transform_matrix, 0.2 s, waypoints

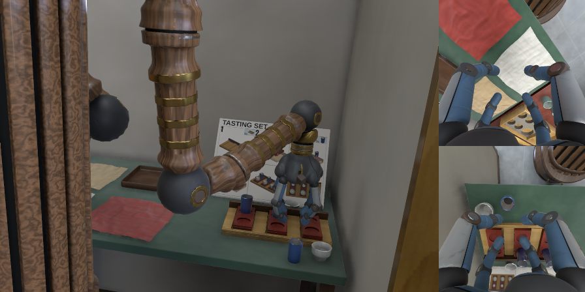R 493 -440 119, 0 -1 -100, 56 83 0, 60, tips 0 -40 179, 39 0 178, 0 39 179, -40 0 178. L 448 301 199, 0 -1 -100, -98 -18 0, 79, tips 0 50 179, 49 0 179, 0 -49 179, -49 0 179. Base. Camera -587 -576 617, 91 31 -28, 34 -94 6
right matrix: -0.832 0.555 0.003 0.493 0.555 0.832 -0.005 -0.440 -0.005 -0.003 -1.000 0.119; gripper: 0.060; thumb: 0.000 -0.040 0.179; index: 0.039 0.000 0.178; middle: 0.000 0.039 0.179; ring: -0.040 0.000 0.178
left matrix: 0.182 -0.983 0.002 0.448 -0.983 -0.182 -0.006 0.301 0.006 0.000 -1.000 0.199; gripper: 0.079; thumb: 0.000 0.050 0.179; index: 0.049 0.000 0.179; middle: 0.000 -0.049 0.179; ring: -0.049 0.000 0.179
base: 0.000 0.000 0.000

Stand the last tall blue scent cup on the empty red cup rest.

right matrix: -0.831 0.556 -0.001 0.466 0.556 0.831 -0.003 -0.452 -0.001 -0.003 -1.000 0.117; index: 0.040 0.000 0.178; middle: 0.000 0.040 0.179
left matrix: 0.182 -0.983 0.002 0.448 -0.983 -0.182 -0.006 0.301 0.006 -0.001 -1.000 0.199
